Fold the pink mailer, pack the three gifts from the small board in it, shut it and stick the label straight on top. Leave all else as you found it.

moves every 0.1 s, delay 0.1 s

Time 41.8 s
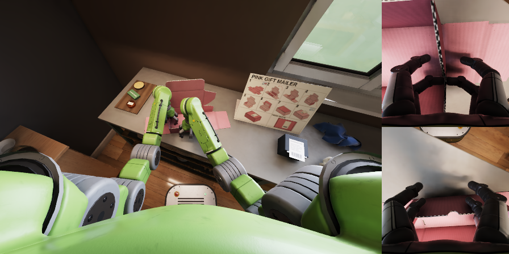C561 R498672334500600500400500498088t519448646i518552647m482552647r482448646e533625268 L462680361500600500400500498043t518525641i518466647m482492624r482508624e453626284 E500560

Lt500477494i500515497
Lt500478493i500515496
Lt500483494i500514495
Lt500491498i500514494
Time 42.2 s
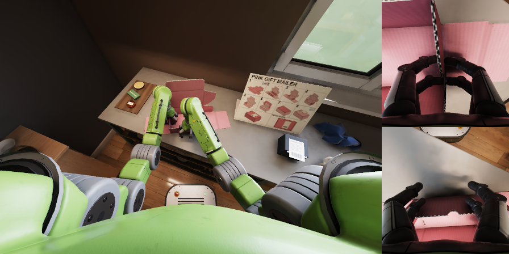C561 R498672334500600500400500498088t519448646i518552647m482552647r482448646e533625268 L462680361500600500400500498000t518500634i518484643m482492624r482508624e453626284 E500560

Lt500494499i500514494
hold
Lt500498501
Lt500495499
R504497500500499500500t500503500i500498500m500497500r500503500 Lt501492496
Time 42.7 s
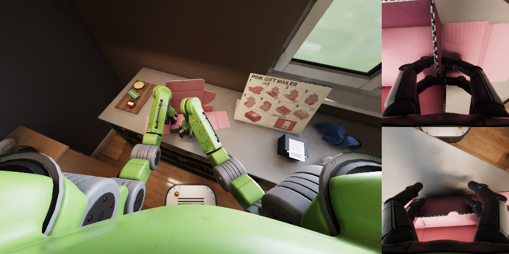C561 R498672334500600500400500498088t519448646i518552647m482552647r482448646e533625268 L462680361500600500400500498000t518499637i518485642m482492624r482508624e453626284 E500560

R521483504501496500500t500508500i500492500m500492500r500509499 L500503499t501489492
R539470508503490499500t500511495i500488496m500488494r500513494 Lt501488491
R547471512505481498500t500509494i500488493m500488491r500513490 L501504499
R547478517507472498500t500506494i500488487m500488486r500513486 L501505499t499489492
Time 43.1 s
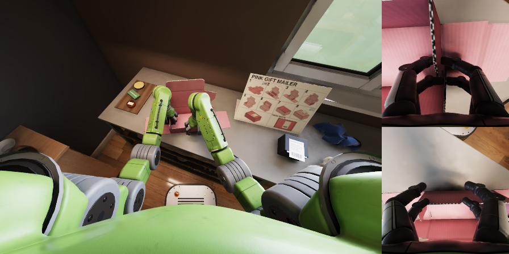C561 R511662338500600504402501482066t518459643i518541643m482540642r482462641e538621266 L462680361500600500400500499000t519496635i518483643m482492624r482509623e453626285 E500560

R545484522508468497500t500506492i500490487m500496493r500504493
R542488526508468497500t500504494i500497493m500496493r500503494 L500506499
R537494527509468497500i500498496m500497496r500501497
R533499528509467497500t500501498m500497497 Lt500501502
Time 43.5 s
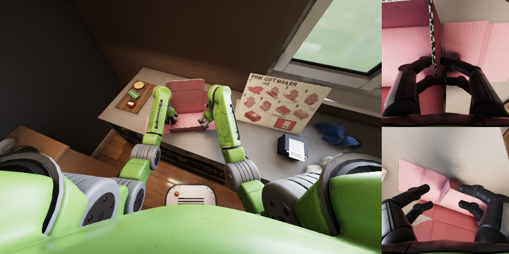C561 R529657349498599516421508439052t518465635i518533632m482532632r482468631e543620267 L462680361500600501400500498000t518496635i518483643m482492623r482509623e453626285 E500560

R530505529509467497500t500502497 Lt501500501
R527509530509468497500t500503496 Lt501499499
R523513531510468497500t500503499i500499500m500499500r500501500 Lt501495495i500513495
R520517533510467497500t500503501i500494498m500494498r500506498e509500514 Li500512495
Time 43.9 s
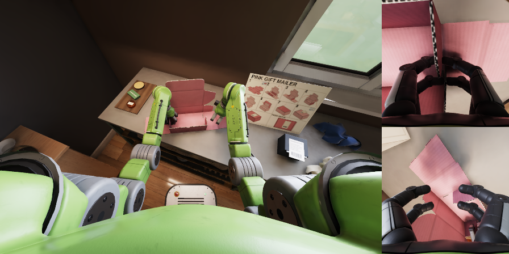C561 R540660360492597524454518413048t518467632i518531631m482531631r482469630e546620270 L462680361500600501400500498000t519499637i518485642m482492623r482509623e453626285 E500560

R516527536509468497500t500500501i500499500m500500499r500500501e505497508 Lt500492494e500504501
R512535537509471498500t500501498i500501500m500501500r500499500
R507534535507477499500r500497501
R503525532506483499500
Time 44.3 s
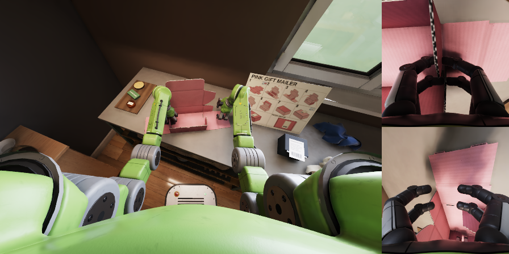C561 R546673377482594530500531405045t518469631i518530630m482530630r482470630e550619282 L462680361500600501400500498000t519499636i518485642m482492623r482509623e453627285 E500560

R499514524504491499500
R494505516
R484502507
R476501500
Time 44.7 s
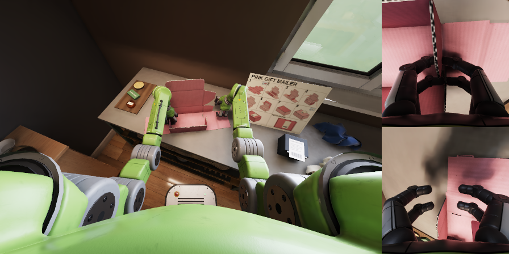C561 R543678385480593531508533406045t518469631i518531630m482531630r482469631e550618288 L462680361500600501400500498000t519499636i518485642m482492623r482509623e453627284 E500560

R476501494499502501500
R481499488496506503500
R485498475488520506500
R487497464481535507500
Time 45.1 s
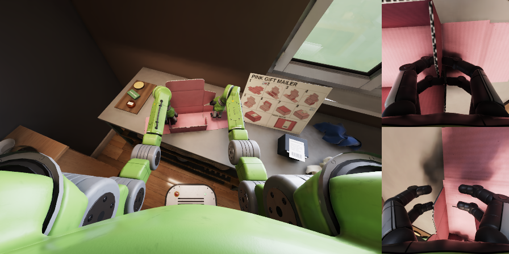C561 R535678379480594526493526404046t518469631i518531630m482531630r482469631e547620285 L462680361500600500400500498000t519499636i518485642m482492623r482509623e453627284 E500560

R485496469481538505500
R481496479485535502500
R479496485487533500500
R479497487488532499500r500503499
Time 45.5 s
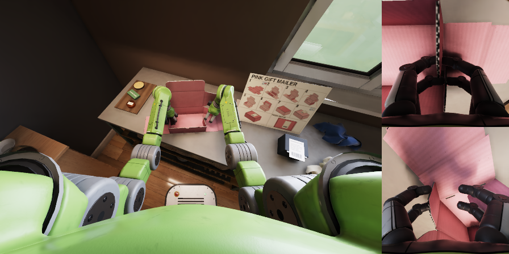C561 R529676369485598515448505415046t518469631i518531630m482531630r482467631e544620283 L462680361500600500400500499000t519499636i518485642m482492623r482509623e453627284 E500560

R478498491491531499500
R478499494495529499500r500504499
R478499496496528499500
R477499497497529499500
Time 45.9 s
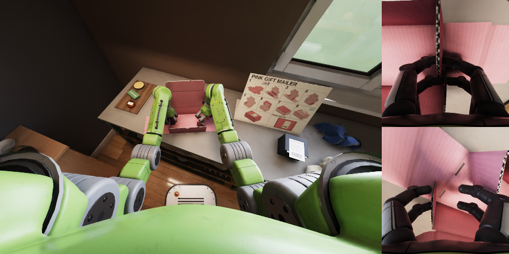C561 R519676365492599509413498452046t518469630i518531630m482531630r482468631e538619284 L462680361500600500400500499000t519499636i518485642m482492623r482509623e453627284 E500560

R472500501501532499500r500504499
R466501504504531499500
R465502507505519499500
R469502511506507500500
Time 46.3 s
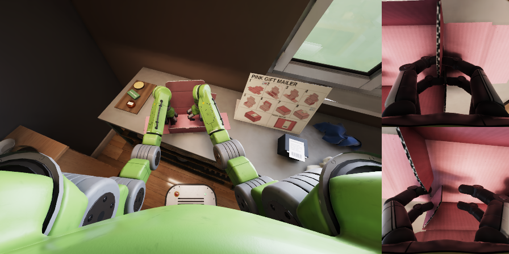C561 R506676367499599514400500490046t518469630i518531630m482531630r482469630e532620286 L462680361500600500400500499000t519499636i518485642m482492623r482509623e453627284 E500560

R472504514506501501500
R475505514505500501500
R485503508
Rr500501500
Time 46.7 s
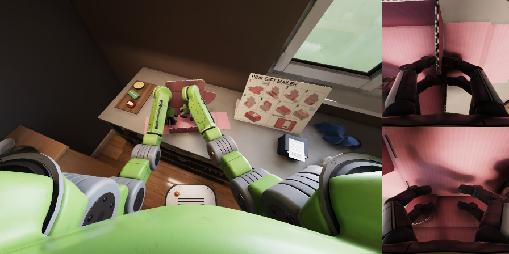C561 R496678373499598520400500492046t518469630i518531630m482531630r482471630e527619289 L462680361500600500400500499000t519499636i518485642m482492623r482509623e453627284 E500560

R500499500
Rr500500501e501507500
Re501507500
Rr500499500
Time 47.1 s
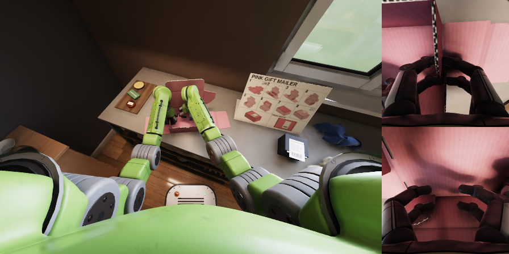C561 R496678373498598520400500491046t518469630i518531630m482531630r482471631e527620289 L462680361500600500400500498000t519499636i518485642m482492623r482509623e453627284 E500560

Rr500499500
R500500498499500500500
R502498491493500499500r500499500
R503496482487500499500r500499500
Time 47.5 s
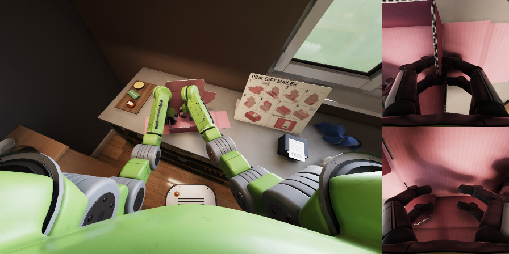C561 R496678371499599516400500492046t518469630i518531630m482531630r482470630e527620290 L462680361500600500400500498000t519499636i518485642m482492623r482509623e453627284 E500560

R505496474486500499500r500499500
R506498467488500499500r500499500
R507501465493500499500
R506501467497501500500
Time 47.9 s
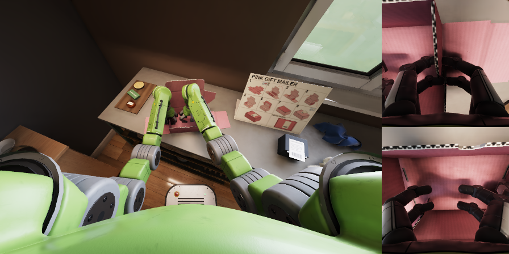C561 R499677358500600501400500492046t518469630i518531630m482531630r482469630e529620286 L462680361500600500400500498000t519499636i518485642m482492623r482509623e453627284 E500560

R504501474499502500500
R502500482499503499500 L501503498499501500500
R501500487499503499500 L501503498499502500500
R500500490499503500500 L500504498500502500500
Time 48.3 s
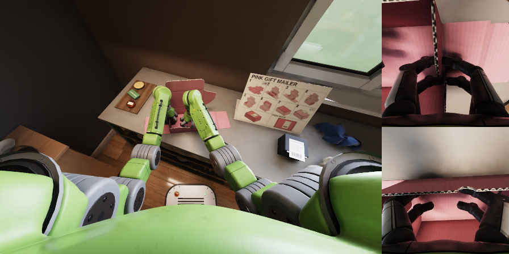C561 R499677350500600501400500495046t518469630i518531630m482531630r482469630e530623280 L462680361500600500400500499000t519499636i518485642m482492623r482509623e453627285 E500560

R500501490499503500500 L500504499500502500500
R499500492500504500500
R498501494500504500500t500499500 L499503499499501501500
R497501495500503500500
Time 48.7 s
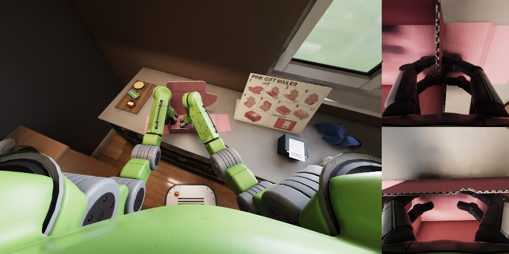C561 R499677347500600500400500500045t518470630i518531630m482531630r482469630e531624278 L463680361501600500400501502000t519498636i518485642m482492623r482509623e453627284 E500560

R497500497500502500500t500498500 L499504499500500500500
R499500498t500498501
hold
hold
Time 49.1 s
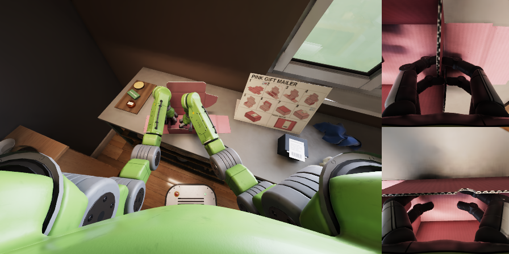C561 R498677346500600500400500502046t518469631i518531630m482531630r482469630e531624277 L462680361501600500400501503000t519498636i518485642m482492624r482509624e453627284 E500560

R503475504
R508453508500499500500
R519458509500498502500 L500503499
R533477508499497503500t500501499
